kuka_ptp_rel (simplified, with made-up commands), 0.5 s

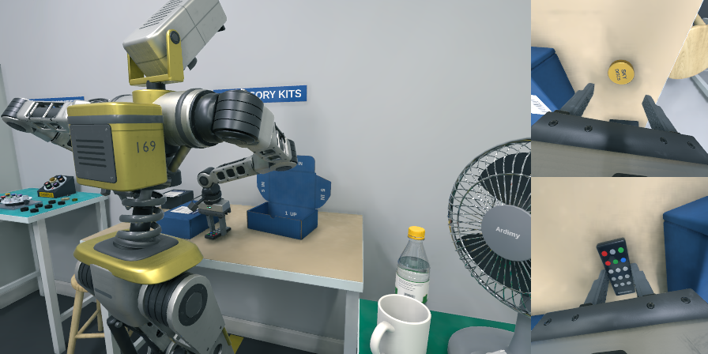R joints 70 -5 -108 86 60 -75 98, 349 95 23, 17 0 -98, -3 100 -1, 39. L joints 71 109 -109 122 65 -36 22, 274 455 78, 34 -1 -94, 3 100 0, 86. Torso joints 429. Base. Camera -439 -567 415, 85 49 -19, 50 -87 -1

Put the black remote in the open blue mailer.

R: PTP_REL {A1 9.19, A2 7.99, A3 8.07, A4 8.81, A5 8.51, A6 -7.38, A7 1.20}
R: GRIP(35.2)
L: PTP_REL {A1 0.00, A2 -0.05, A3 -0.02, A4 -0.02, A5 -0.05, A6 0.00, A7 0.06}
